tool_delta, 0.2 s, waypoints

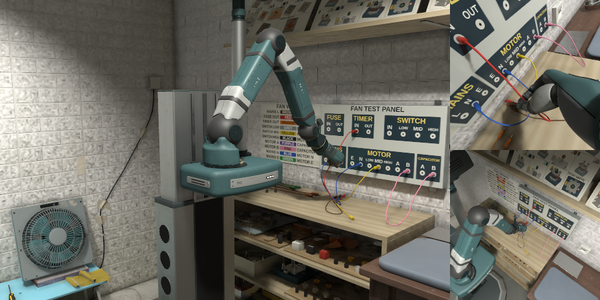R 434 281 1627, 12 54 83, 83 41 -38, 0, tips 14 41 125, 17 51 125, 7 45 63. Base. Camera 457, 0 14 99, 100 1 0

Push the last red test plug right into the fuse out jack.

R495497501500500500500t502512496i502489496m500500500 B500500500
